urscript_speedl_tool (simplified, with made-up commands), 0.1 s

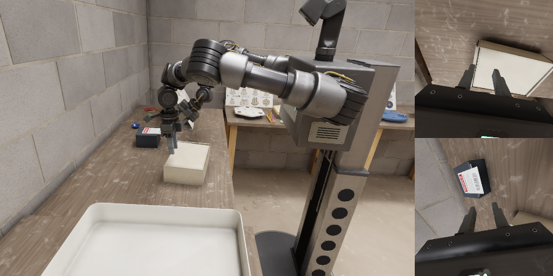R -141 439 1152, -69 72 -1, 72 69 0, 36. L -113 434 859, 10 99 -1, 13 0 99, 40. Base. Camera 581, 2 41 91, 100 -5 0

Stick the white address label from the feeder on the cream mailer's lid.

right: speedl(in_tool([0.098, -0.039, 0.058, 0.36, 0.00, -0.06]), a=5)
right: rq_move(171)
left: speedl(in_tool([0.000, 0.003, -0.001, 0.00, 0.00, 0.00]), a=5)
left: rq_move(162)
set_base([0.000, 0.000, 0.00])
